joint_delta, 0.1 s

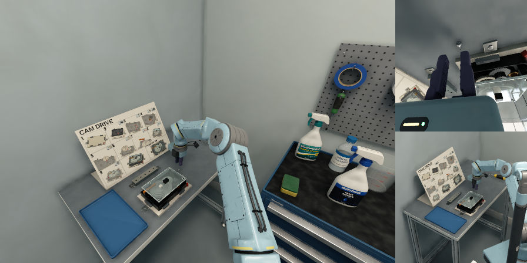R joints 20 60 36 66 -50 76 -120, 704 -22 52, -3 8 -100, -92 -39 0, 19. Torso joints 523. Base. Camera 23 151 682, 79 -31 -53, -37 -93 0

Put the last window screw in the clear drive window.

R501507498509501483511500 B500500500
